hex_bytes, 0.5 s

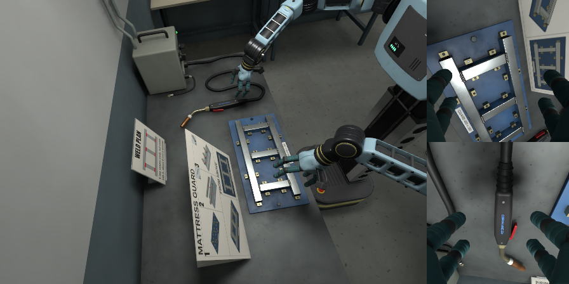R 50 746 790, -31 95 5, 19 11 -97, 70, tips 18 -43 131, 19 44 131, -19 43 131, -19 -43 131. L 200 677 289, -42 91 1, -90 -42 13, 100, tips 19 58 131, 19 -58 131, -19 -58 131, -19 58 131. Base. Camera 1668, -8 84 54, 100 9 0

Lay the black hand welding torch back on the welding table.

done
